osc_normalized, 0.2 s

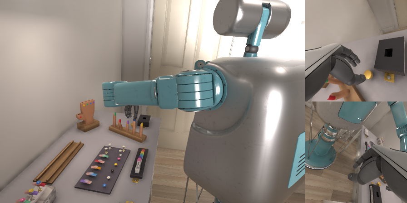R 424 -186 165, 0 0 -100, -51 86 0, 10, tips 15 29 124, 15 65 125, 6 43 74. L 616 102 61, 0 -1 -100, -99 -10 0, 37, tips 15 -21 124, 24 -72 125, 6 -72 125. Base. Camera -248 594 532, 76 -55 -35, -57 -82 7

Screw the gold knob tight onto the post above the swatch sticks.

[0.000, 0.000, 0.000, 0.000, 0.000, 0.000, 0.79, 0.000, 0.000, 0.000, 0.000, 0.000, 0.000, 0.000, 0.000, 0.000, -0.067, -0.034, -0.041, 0.000, 0.000, 0.000, 0.24, 0.000, 0.000, 0.000, 0.000, 0.000, 0.000, 0.000, 0.000, 0.000, 0.000, 0.000, 0.000]
